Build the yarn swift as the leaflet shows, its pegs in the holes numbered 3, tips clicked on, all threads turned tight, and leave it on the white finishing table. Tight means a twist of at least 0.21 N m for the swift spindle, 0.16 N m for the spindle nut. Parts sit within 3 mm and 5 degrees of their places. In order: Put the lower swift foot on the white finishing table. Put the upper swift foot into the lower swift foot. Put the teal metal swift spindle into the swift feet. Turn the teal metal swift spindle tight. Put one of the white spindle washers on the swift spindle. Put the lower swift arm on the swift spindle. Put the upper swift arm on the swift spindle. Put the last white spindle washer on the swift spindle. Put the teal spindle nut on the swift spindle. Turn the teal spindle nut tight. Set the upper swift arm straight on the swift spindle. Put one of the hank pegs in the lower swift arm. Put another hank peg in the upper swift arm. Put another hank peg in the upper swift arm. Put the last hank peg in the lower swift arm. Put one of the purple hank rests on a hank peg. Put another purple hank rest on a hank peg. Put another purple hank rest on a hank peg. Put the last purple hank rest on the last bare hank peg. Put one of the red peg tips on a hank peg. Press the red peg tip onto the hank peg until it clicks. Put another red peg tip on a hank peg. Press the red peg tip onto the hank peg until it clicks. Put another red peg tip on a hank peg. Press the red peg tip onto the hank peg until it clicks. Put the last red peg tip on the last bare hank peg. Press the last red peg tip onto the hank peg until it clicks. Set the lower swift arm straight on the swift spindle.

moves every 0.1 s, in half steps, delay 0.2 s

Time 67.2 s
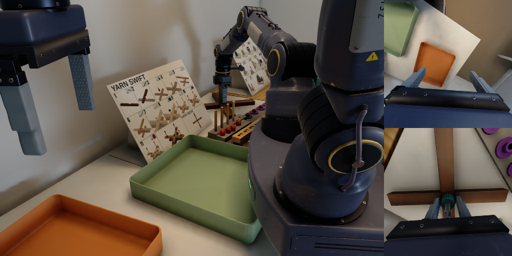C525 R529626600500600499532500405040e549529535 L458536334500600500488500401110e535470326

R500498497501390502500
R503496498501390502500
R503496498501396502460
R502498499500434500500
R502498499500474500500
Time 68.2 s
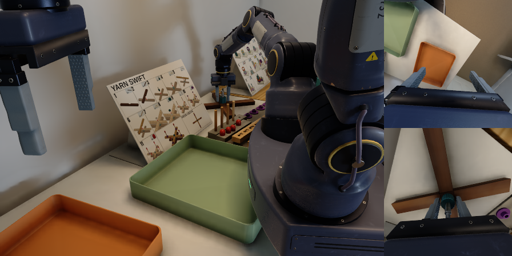C525 R529626600500600499600500505031e554530536 L458536334500600500488500401110e535470326

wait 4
R500500497
hold
hold
R500502497500546500500
R500502497500590500500
R502502499500612500500
R502502499500612500500
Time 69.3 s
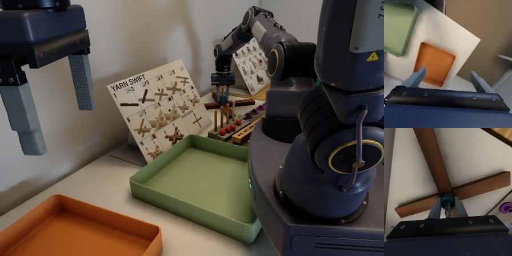C525 R529626600500600499599500484031e553530536 L458536334500600500488500401110e535470326

R502502499500612500500
R500502497500612500500
R500502497500610500500
R500502497499610498500
R502504496499612498500
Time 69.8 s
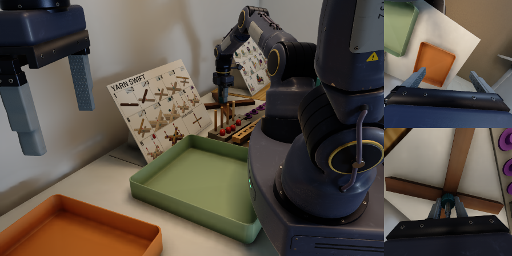C525 R529626600499600500539500408031e549529535 L458536334500600500488500401110e535470326

R502504496500612500500
R502504496498612501500
R502504496497614500500
R502504496497610500500
R502504496498610501500
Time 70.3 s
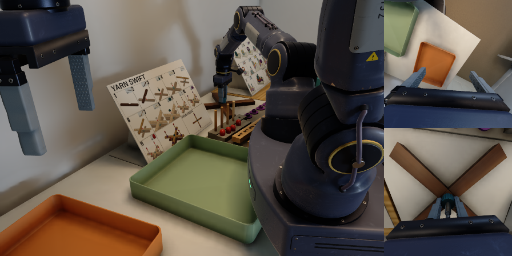C525 R529626600499600501443500418031e545528534 L458536334500600500488500401110e535470326

R502504496498614501500
R502504496498614501500
R500504497498612501500
R500504497498612501500
R500504497498610501500
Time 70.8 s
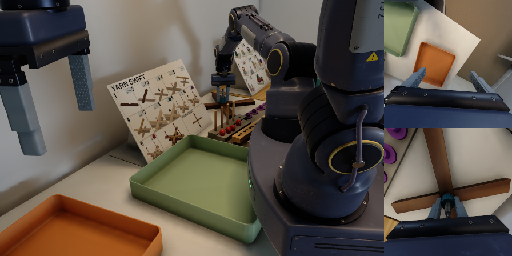C525 R529626600500600501400500505031e541528533 L458536334500600500488500401110e535470326

R500504497498614501500
R500504497498612501500
R500504497498612501500
R500504497498612501500
R500504497500612503500
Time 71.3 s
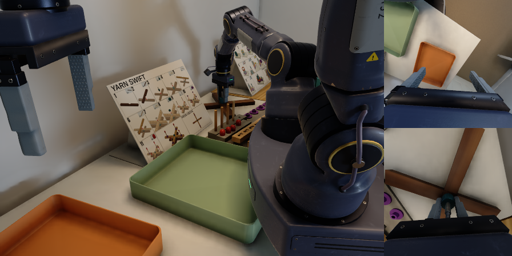C525 R529626600501600501451500587031e536529532 L458536334500600500488500401110e535470326

R500504497501610502500
R500504497500612500500
R500504497500612500500
R500504497500604500510
R500504497501566502509
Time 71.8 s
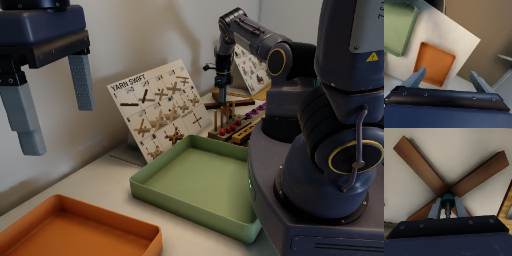C525 R529626600501600500548500588031e532531531 L458536334500600500488500401110e535470326

R502504499501526502500
R502500499500506500500
R502496499500494500500
R503496498500456500500
R503496498500414500500
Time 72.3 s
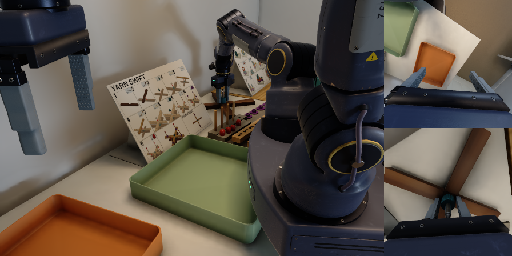C525 R528627600500600500578500563040e530532531 L458536334500600500488500401110e535470326

R502498499500394500500
R500498500501390502500
R502496499501392502500
R503496498501388502500
R500498497500388500500
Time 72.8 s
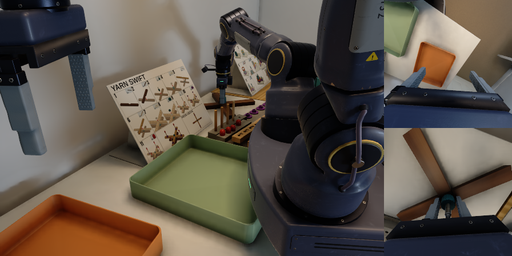C525 R529627600500600500498500600040e534530532 L458536334500600500488500401110e535470326

R502498499500388500500
R502496499500388500500
R502496499501390502500
R500496497501390502500
R502498499500390500500
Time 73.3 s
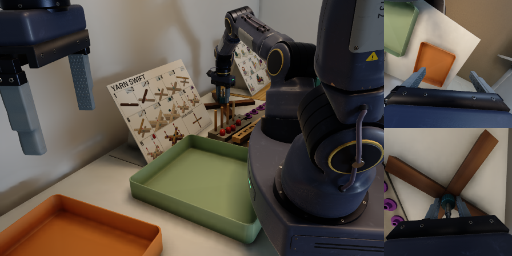C525 R529627600500600500419500559040e537529533 L458536334500600500488500401110e535470326

R500498497500388500500
R503498498500388500500
R503498498501388502500
R500498497501390502500
R500498497502390499500
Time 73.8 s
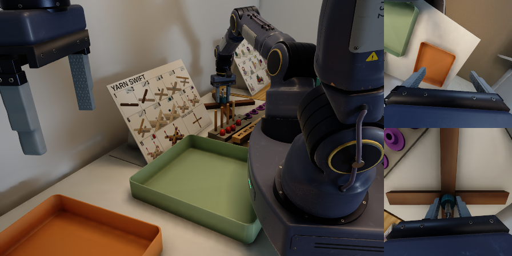C525 R529627600499600500407499463040e542529534 L458536334500600500488500401110e535470326

R500496497502392499500
R502496499500392500500
R502498499500390500500
R502498499500388500500
R503498498501388502500
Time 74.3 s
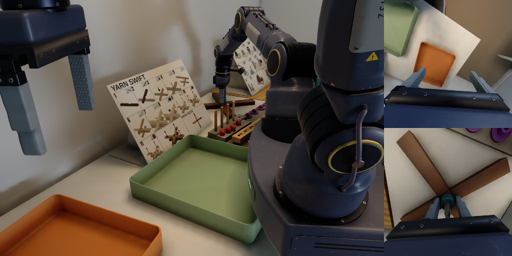C525 R528627600500600500481500402040e546528535 L458536334500600500488500401110e535470326

R502498499501388502500
R502498499500388500500
R500498497500390500500
R500498497500390500500
R503496498501392502500
